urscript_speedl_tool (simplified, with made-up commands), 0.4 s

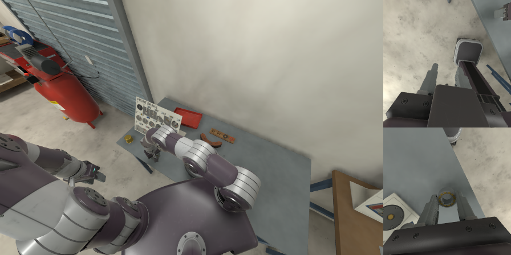R -257 870 373, -1 100 1, -77 -1 -64, 39. L -428 610 151, 0 100 1, 98 0 19, 40. Base. Camera 928, 0 81 59, 100 0 0

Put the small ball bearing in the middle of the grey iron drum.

right: speedl(in_tool([0.000, -0.001, -0.014, 0.00, 0.00, 0.00]), a=5)
right: rq_move(189)
left: speedl(in_tool([0.001, 0.000, 0.000, 0.00, 0.00, 0.00]), a=5)
left: rq_move(146)
set_base([0.000, 0.000, 0.000])
